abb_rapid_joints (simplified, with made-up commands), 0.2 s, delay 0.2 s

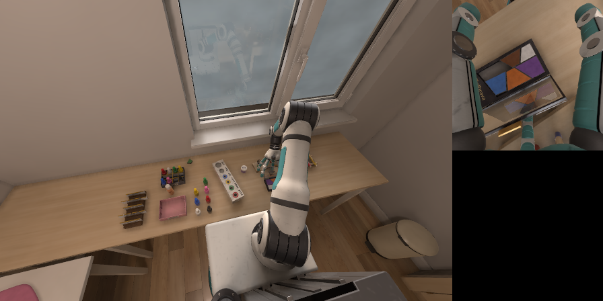R joints 26 56 89 -7 74 -26, 431 -214 97, -60 17 -78, 80 13 -59, 158, tips 0 -89 147, 85 -27 147, 52 72 147, -52 72 147, -85 -27 147. Torso joints 747. Base. Camera 18 169 908, 62 -14 -77, -21 -98 0
MoveAbsJ [26.3,55.8,88.6,-6.5,73.9,-26.2], v10, fine, tool0;
g_MoveTo 158.1;
Set_thumb [0.0,-89.4,147.1];
Set_index [84.7,-27.2,147.1];
Set_middle [52.3,72.0,146.8];
Set_ring [-51.9,72.0,147.1];
Set_little [-85.1,-27.3,147.0];
Set_torso [746.5];
Set_base [0.0,0.0,0.0];

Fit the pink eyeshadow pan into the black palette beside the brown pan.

MoveAbsJ [26.7,57.0,88.5,-6.9,72.6,-26.3], v30, fine, tool0;
Set_thumb [0.0,-89.1,147.1];
Set_index [84.5,-27.2,147.2];
Set_middle [52.3,71.9,146.9];
Set_ring [-51.8,72.0,147.1];
Set_little [-85.0,-27.2,147.1];
